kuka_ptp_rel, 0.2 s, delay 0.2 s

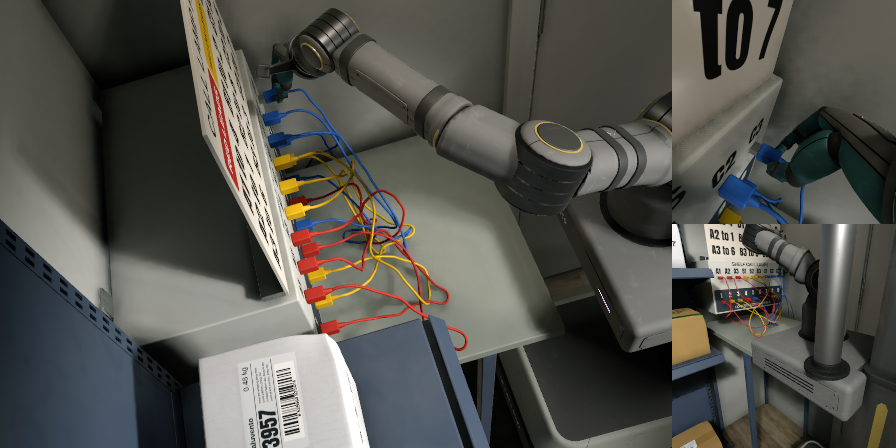R joints 155 -62 89 82 61 51 39, 561 -287 1101, 42 1 -91, 2 -100 0, 4, tips 11 28 104, 13 51 105, 6 37 53. Torso joints 578. Base. Camera 506 491 1883, 2 -54 -84, -96 22 -17

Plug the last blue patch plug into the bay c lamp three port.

PTP_REL {A1 -0.30, A2 -0.25, A3 -0.12, A4 -0.26, A5 -0.17, A6 0.21, A7 0.63}
GRIP(0.0)
SET_thumb({thumb_x 0.1, thumb_y 1.2, thumb_z -0.4})
SET_index({index_x -0.2, index_y -1.3, index_z -1.1})
